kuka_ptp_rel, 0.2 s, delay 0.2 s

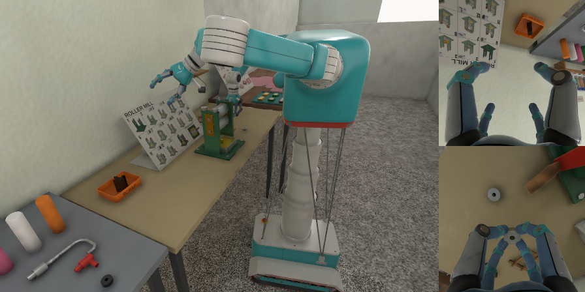R joints 68 63 -90 114 -106 64 -103, 388 -269 90, 1 1 -100, 99 -15 1, 21, tips 0 -17 122, 17 0 121, 0 17 122, -17 0 122. L joints 97 67 -85 121 -128 75 -135, 545 237 382, 77 10 -63, -53 66 -54, 96, tips 0 55 123, 55 0 123, 0 -55 123, -55 0 123. Torso joints 490. Base. Camera 152 1015 619, 22 -84 -49, -97 -22 -6

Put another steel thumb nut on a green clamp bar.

R: PTP_REL {A1 4.29, A2 1.00, A3 1.56, A4 1.77, A5 4.77, A6 2.87, A7 -7.34}
R: GRIP(5.7)
L: PTP_REL {A1 -0.01, A2 -0.04, A3 -0.09, A4 0.02, A5 -0.08, A6 -0.01, A7 0.09}
L: GRIP(96.5)
